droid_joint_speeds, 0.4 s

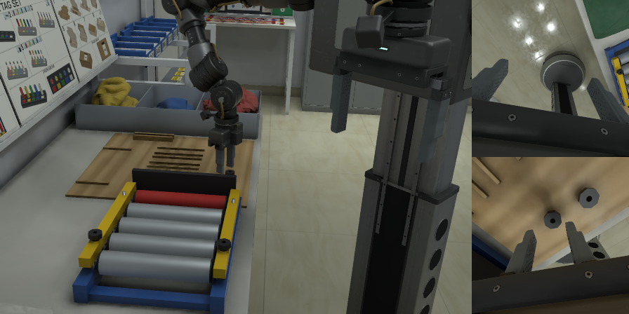R joints 55 78 -125 130 -29 -44 13, 160 -421 73, -1 0 -100, -96 -27 1, 42. L joints 130 27 -129 90 -72 35 147, 564 287 473, 0 0 -100, 0 -100 0, 110. Torso joints 894. Base. Camera 1097 598 691, -64 -66 -39, -73 68 3

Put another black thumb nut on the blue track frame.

[-0.26, -0.02, 0.19, -0.08, 0.11, 0.00, -0.11, 0.62, 0.00, 0.00, 0.00, 0.01, 0.00, -0.01, 0.01, 0.00, 0.001, 0.000, 0.000, 0.000]
